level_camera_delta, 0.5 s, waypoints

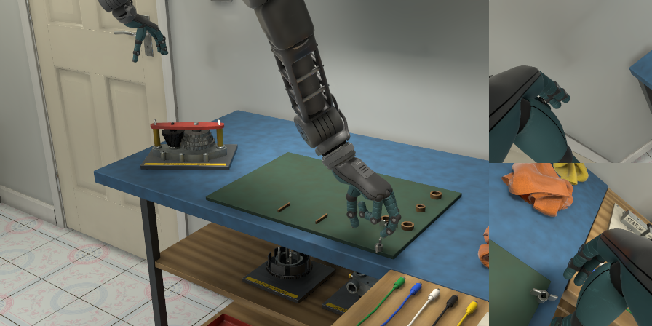R 214 603 1125, 0 100 0, 81 0 -59, 49, tips 15 15 124, 24 78 125, 6 79 125, -10 40 66. L -321 461 2059, 0 100 1, -70 1 -72, 96, tips 15 12 123, 21 -106 124, 4 -106 125, -13 -107 122. Base. Camera 1473, -2 38 92, 100 5 0

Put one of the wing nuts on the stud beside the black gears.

R503510496499503500501t500500500r500500500 L500500500 B500500500
